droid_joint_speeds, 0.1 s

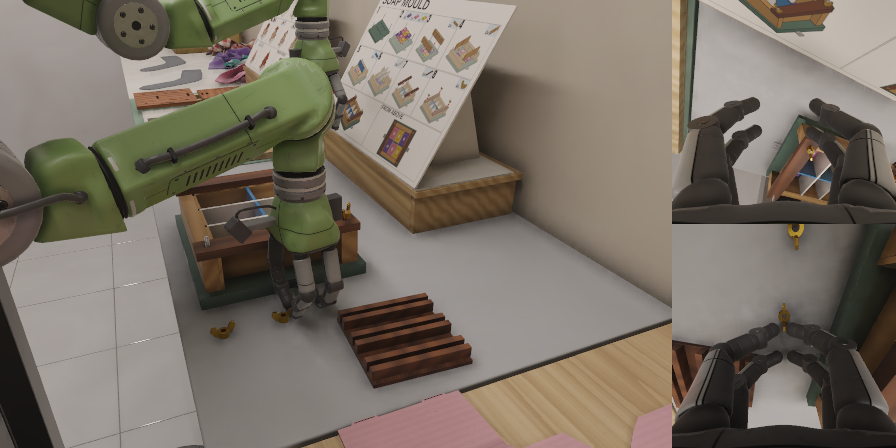R joints -17 -26 16 111 137 125 54, 309 -129 21, 0 0 -100, -16 99 0, 6, tips 18 -12 145, 18 10 144, -18 11 144, -18 -10 144. L joints 8 -20 66 62 127 138 -129, 468 254 136, 0 0 -100, 37 -93 0, 54, tips 19 35 146, 18 -35 146, -18 -35 147, -18 35 146. Torso joints 790. Base. Camera 138 -651 407, 34 82 -45, 92 -38 -1

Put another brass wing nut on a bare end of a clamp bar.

[0.00, 0.00, -0.02, 0.00, 0.02, -0.04, 0.02, 0.87, 0.000, 0.000, 0.000, 0.000, 0.000, 0.000, 0.000, 0.000, 0.000, 0.000, 0.000, 0.000, 0.00, -0.01, 0.01, 0.01, 0.00, 0.00, 0.00, 0.57, 0.000, 0.000, 0.000, 0.000, 0.000, 0.000, 0.000, 0.000, 0.000, 0.000, 0.000, 0.000, 0.000, 0.000, 0.000, 0.00]
